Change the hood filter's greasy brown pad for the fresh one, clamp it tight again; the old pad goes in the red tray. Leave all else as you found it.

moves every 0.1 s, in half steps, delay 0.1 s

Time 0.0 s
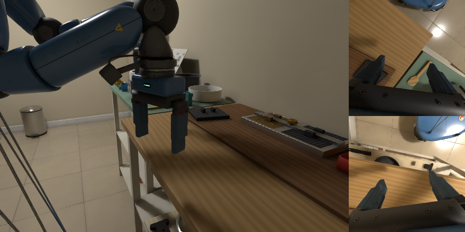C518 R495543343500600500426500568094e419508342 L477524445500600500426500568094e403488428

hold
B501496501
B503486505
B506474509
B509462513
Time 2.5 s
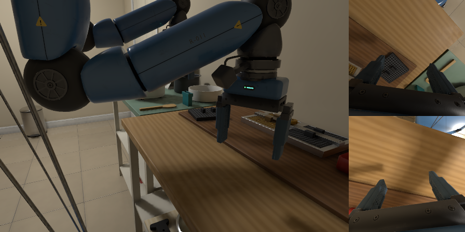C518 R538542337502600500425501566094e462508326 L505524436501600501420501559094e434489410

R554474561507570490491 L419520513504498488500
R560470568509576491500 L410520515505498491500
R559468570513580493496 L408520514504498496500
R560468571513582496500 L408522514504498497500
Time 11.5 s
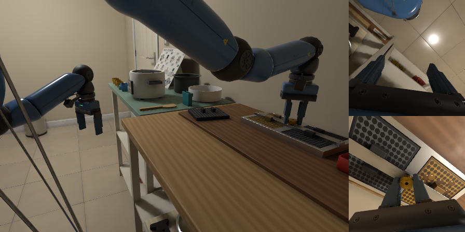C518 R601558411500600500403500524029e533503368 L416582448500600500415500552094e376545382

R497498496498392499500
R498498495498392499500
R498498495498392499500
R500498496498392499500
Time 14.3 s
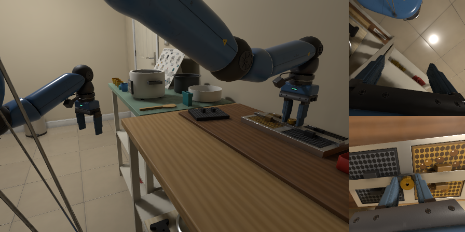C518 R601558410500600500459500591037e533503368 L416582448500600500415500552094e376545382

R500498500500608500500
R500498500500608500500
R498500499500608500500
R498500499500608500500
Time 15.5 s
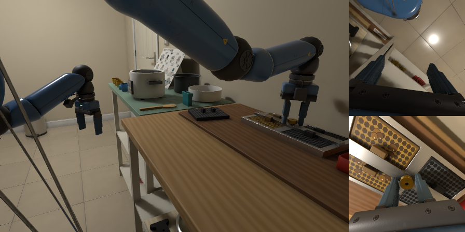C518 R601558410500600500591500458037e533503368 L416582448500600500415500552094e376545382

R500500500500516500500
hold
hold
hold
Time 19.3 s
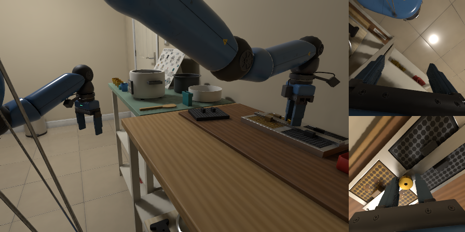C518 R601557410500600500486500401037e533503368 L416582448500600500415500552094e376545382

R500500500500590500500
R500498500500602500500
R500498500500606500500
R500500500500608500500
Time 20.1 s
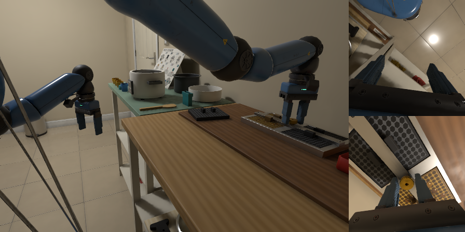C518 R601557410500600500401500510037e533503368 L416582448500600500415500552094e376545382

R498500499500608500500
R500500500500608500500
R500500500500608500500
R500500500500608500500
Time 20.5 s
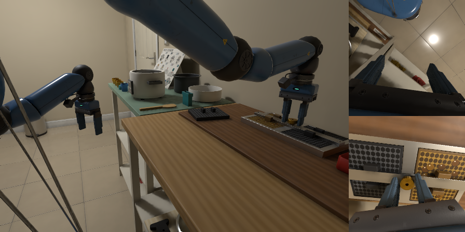C518 R601557410500600500441500581037e533503368 L416582448500600500415500552094e376545382

R500498500502608501500
R500498500502608501500
R498500499500608500500
R500500500500608500500
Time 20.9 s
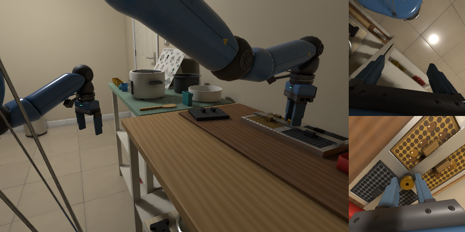C518 R601557410500600500520500598037e533503368 L416582448500600500415500552094e376545382

R500500500500608500500
R500498500500608500500
R500498500500608500500
R500500500500608500500
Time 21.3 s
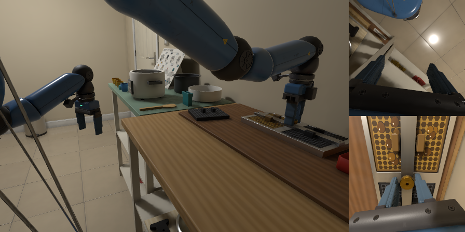C518 R601557410500600500586500552037e533503368 L416582448500600500415500552094e376545382

R500500500500608500500
R500498500500606500500
R500498500500598500500
R498500499500580500481
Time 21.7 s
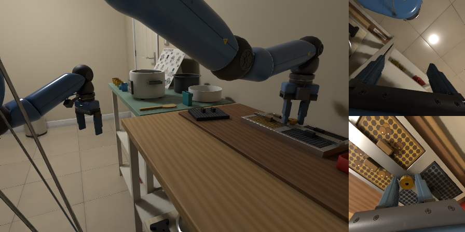C518 R601557410500600500596500473037e533503368 L416582448500600500415500552094e376545382

R498500499500546500500
R500500500500516500500
hold
hold
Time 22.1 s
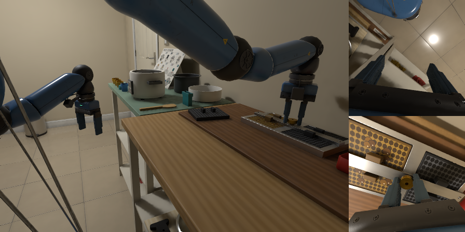C518 R601557410500600500584500446029e533503368 L416582448500600500415500552094e376545382

hold
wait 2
R500498500500466500500
R500498500500428500500
R500498500500408500500
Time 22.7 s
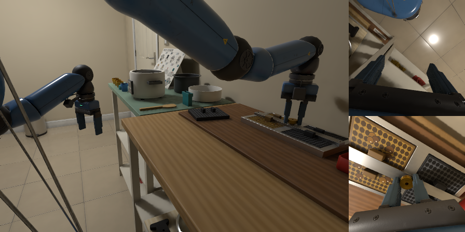C518 R601557410500600500593500463029e533503368 L416582448500600500415500552094e376546382

R500498500500398500500
R498498499500392500500
R498498499500392500500
R498498499500392500500
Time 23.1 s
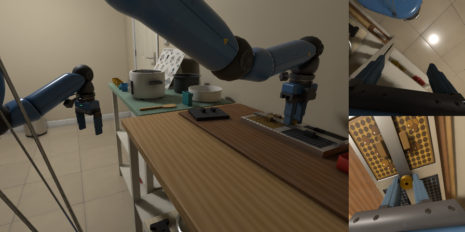C518 R601557410500600500592500539029e533503368 L416582448500600500415500552094e376546382

R497498501500392500500
R497498501500392500500
R498498499500390500500
R496498498500392500500
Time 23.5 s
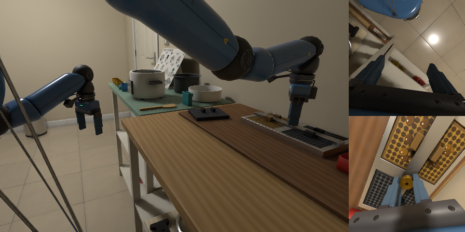C518 R601557410500600500533500594029e534503368 L416582448500600500415500552094e376545382

R496498498500392500500
R496498498500392500500
R496498498500392500500
R496498498500392500500
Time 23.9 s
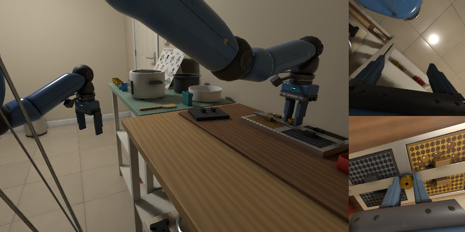C518 R601557410500600500453500588029e533503368 L416582448500600500415500552094e376545382

R496498498500392500500
R497498496500392500500
R497498496500390500500
R497498496500392500500
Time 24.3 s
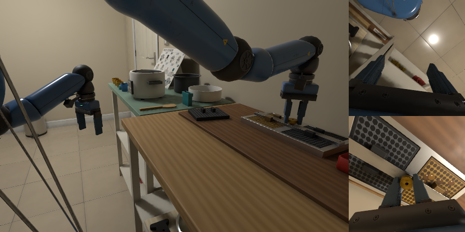C518 R601557410500600500403500524029e533503368 L416582448500600500415500552094e376545382

R497498496500392500500
R499498497500392500500
R499498497498392499500
R499498497498392499500
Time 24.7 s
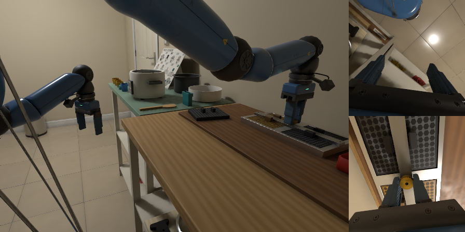C518 R601557410500600500417500444029e533503368 L416582448500600500415500552094e376545382

R499498497500394500500
R499498497500404500500
R499498497500420500510
R501498498500452500509
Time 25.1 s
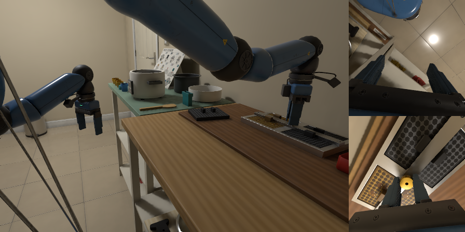C518 R601557410500600500478500402029e533503368 L416582448500600500415500552094e376545382

hold
hold
hold
hold
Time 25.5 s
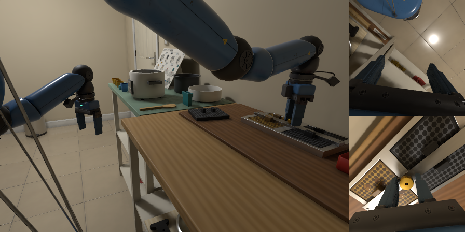C518 R601557410500600500492500400038e533503368 L416582448500600500415500552094e376545382

R498500499500506500500
R498500499500534500500
R500500500500566500500
R500500500500590500500
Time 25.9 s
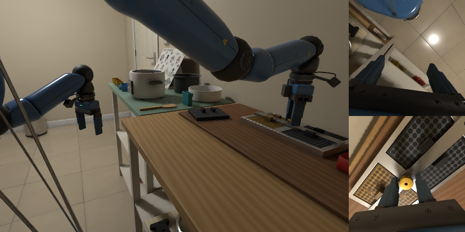C518 R601557410500600500474500404038e533503367 L416582448500600500415500552094e376545382

R500500500500602500500
R500500500500608500500
R500498500500608500500
R498498499500608500500
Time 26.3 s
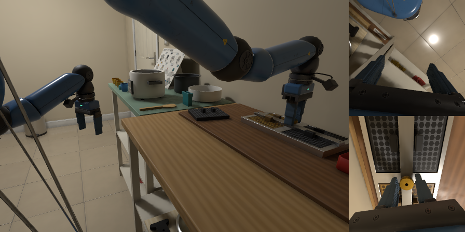C518 R601557410500600500413500450038e533503368 L416582448500600500415500552094e376545382

R498500499500608500500
R500500500500608500500
R500498500500608500500
R500498500500608500500
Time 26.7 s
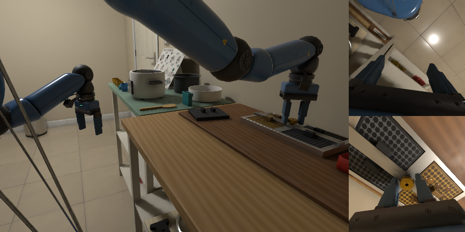C518 R601557410500600500405500531038e533503368 L416582448500600500415500552094e376545382

R500500500502608501500
R500500500502608501500
R500500500500608500500
R500498500500608500500
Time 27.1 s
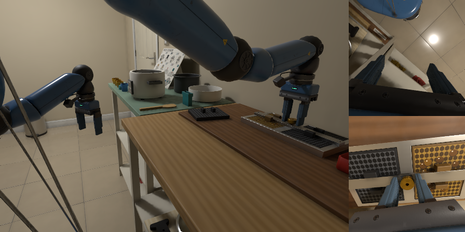C518 R601557410500600500459500591038e533503368 L416582448500600500415500552094e376545382

R498498499500608500500
R498500499500608500500
R500500500500608500500
R500500500500608500500
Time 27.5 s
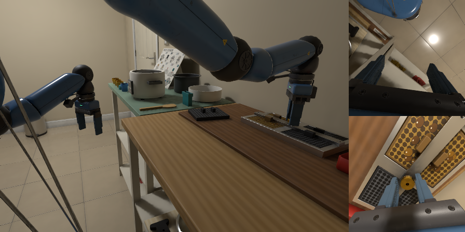C518 R601557410500600500539500592038e533503368 L416582448500600500415500552094e376545382

R500500500500608500500
R500500500500608500500
R500498500500608500500
R500498500500608500500
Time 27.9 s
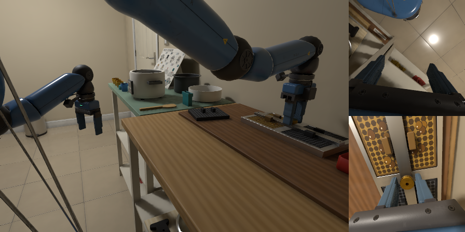C518 R601557410500600499590500543038e533503368 L416582448500600500415500552094e376545382

R500498500501608498500
R500500500501598498500
R498500499500580500481
R498500499500546500500
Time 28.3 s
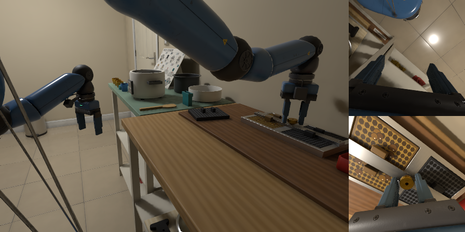C518 R601557410500600500591500458038e533503368 L416582448500600500415500552094e376545382

R500500500500516500500
R500500500
hold
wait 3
R500500500500464500500
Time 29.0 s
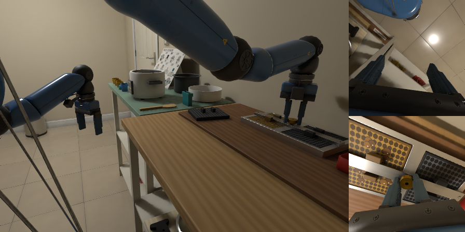C518 R601557410500600500584500446028e533503368 L416582448500600500415500552094e376545382

R500500500502428501500
R500498500502408501500
R500498500500398500500
R500498500500394500500
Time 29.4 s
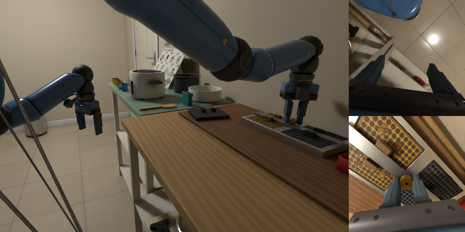C518 R601557410500600500599500489028e533503368 L416582448500600500415500552094e376546382

R497498501500392500500
R497498501500392500500
R497498501499392502500
R498498499500390500500
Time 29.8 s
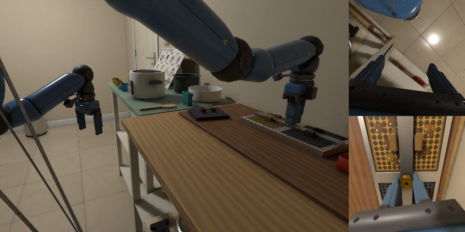C518 R601557410500600500576500565028e533503367 L416582448500600500415500552094e376545382

R498498499500390500500
R496498498498392499500
R496498498500392500500
R496498498499392502500
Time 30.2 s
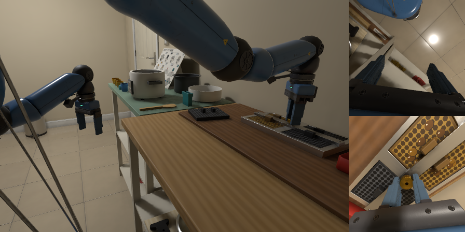C518 R601557410501600500502500600028e533503368 L416582448500600500415500552094e376545382

R496498498497392501500
R496498498498392499500
R496498498500392500500
R497498496497392501500
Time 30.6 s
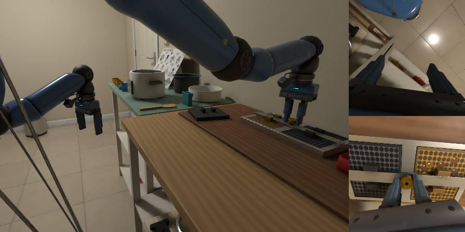C518 R601557410500600500428500569028e533503368 L416582448500600500415500552094e376546382

R497498496498392499500
R497498496500392500500
R497498496498392499500
R499498497498392499500
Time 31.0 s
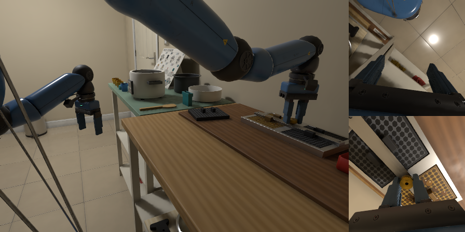C518 R601557410500600501400500493028e533503368 L416582448500600500415500552094e376545382

R499498497498392499500
R499498497500392500500
R499498497500394500500
R499498497500402500500
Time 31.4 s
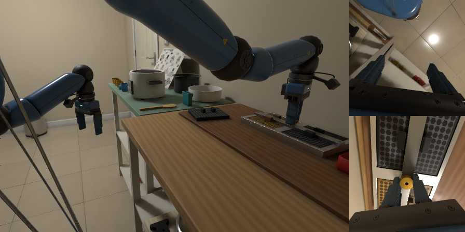C518 R601557410500600500438500422028e533503368 L416582448500600500415500552094e376545382

R501498498500418500510
R501498498500454500509
R501500498500486500500
hold
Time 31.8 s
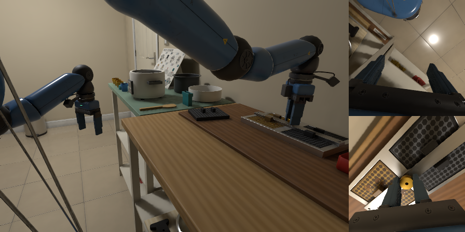C518 R601557410499600500491500400028e533503368 L416582448500600500415500552094e376545382

hold
hold
R500498500500504500500
R500498500500534500500
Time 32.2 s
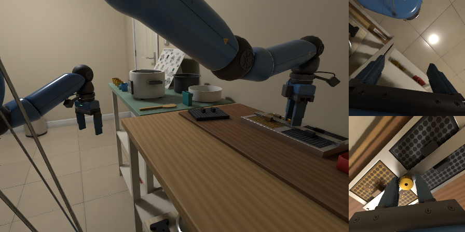C518 R601557410499600500491500400037e534503368 L416582448500600500415500552094e376545382

R498498499500568500500
R498500499500590500500
R500500500500602500500
R500500500500606500500
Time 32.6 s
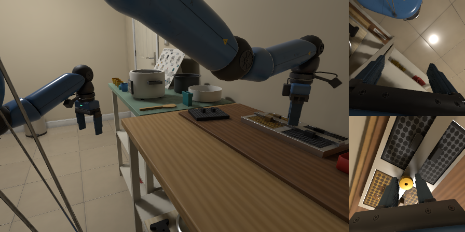C518 R601557410500600500449500414037e533503368 L416582448500600500415500552094e376545382

R500500500500608500500
R500500500500608500500
R500498500500608500500
R497498501500608500500
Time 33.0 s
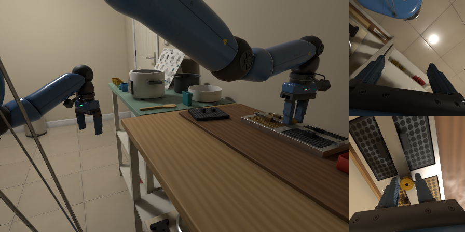C518 R601557410500600500402500479037e533503367 L416582448500600500415500552094e376545382

R498500499500608500500
R500500500500608500500
R500498500500608500500
R500498500500608500500
